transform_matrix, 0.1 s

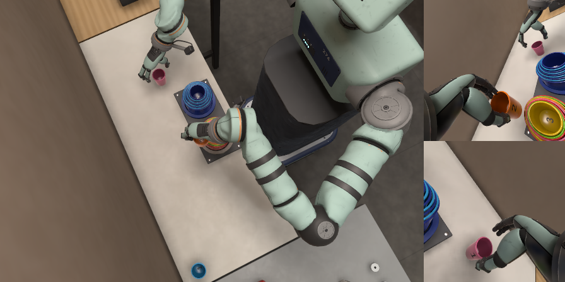R 519 -227 80, 0 0 -100, 98 21 0, 64, tips 12 1 104, 18 78 105, 3 77 105. L 492 51 180, 2 0 -100, -87 50 -2, 42, tips 13 -9 105, 18 -64 105, 4 -64 105. Base. Camera 546 258 1050, -9 -20 -98, -90 44 -1
right matrix: -0.209 0.978 -0.001 0.519 0.978 0.209 0.002 -0.227 0.002 -0.001 -1.000 0.080; gripper: 0.064; thumb: 0.012 0.001 0.104; index: 0.018 0.078 0.105; middle: 0.003 0.077 0.105
left matrix: -0.496 -0.868 0.016 0.492 -0.868 0.496 -0.002 0.051 -0.007 -0.015 -1.000 0.180; gripper: 0.042; thumb: 0.013 -0.009 0.105; index: 0.018 -0.064 0.105; middle: 0.004 -0.064 0.105
base: 0.000 0.000 0.000

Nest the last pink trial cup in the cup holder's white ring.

right matrix: -0.209 0.978 -0.001 0.519 0.978 0.209 0.002 -0.227 0.002 0.000 -1.000 0.080; thumb: 0.013 0.001 0.105; middle: 0.003 0.078 0.105
left matrix: -0.426 -0.905 0.004 0.450 -0.905 0.426 -0.004 0.042 0.002 -0.006 -1.000 0.183; gripper: 0.027; thumb: 0.014 -0.021 0.103; index: 0.018 -0.056 0.104; middle: 0.004 -0.060 0.104
